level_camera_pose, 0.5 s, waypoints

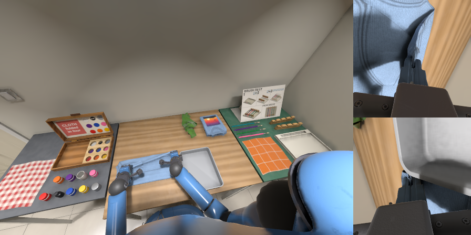R -12 812 387, -5 69 72, 22 71 -67, 5. L -304 795 281, -13 73 67, -14 -68 72, 4. Base. Camera 845, 0 74 68, 100 0 0
R497703347495569572522571433005 L424699320487573567486432572004 B500500500

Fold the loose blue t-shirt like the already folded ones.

R497703346494562578523577441006 L424702317486567573487426566000
